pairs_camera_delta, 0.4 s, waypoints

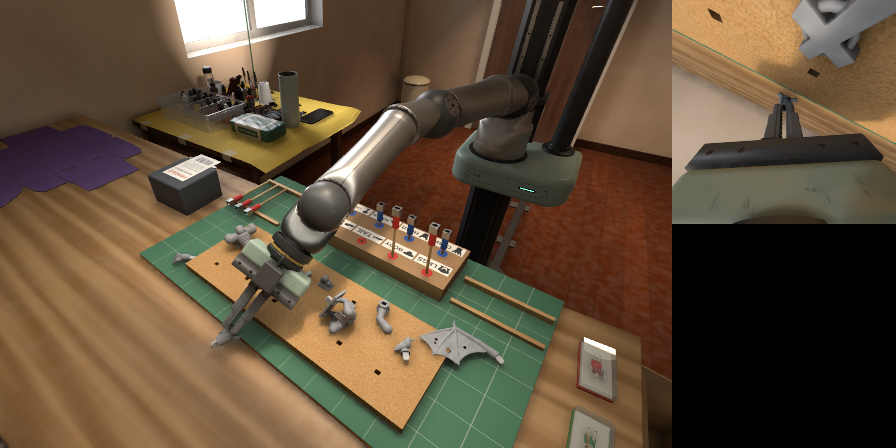R -155 150 537, -61 79 0, 79 61 0, 5. Base. Camera 491, 0 -79 -61

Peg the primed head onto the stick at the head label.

position x=+94 y=-109 z=+14 rotation rx=+4.9 ry=+14.1 rz=-12.6 grip=+1 | base forward=+0 left=+0 turn_left=+0.0
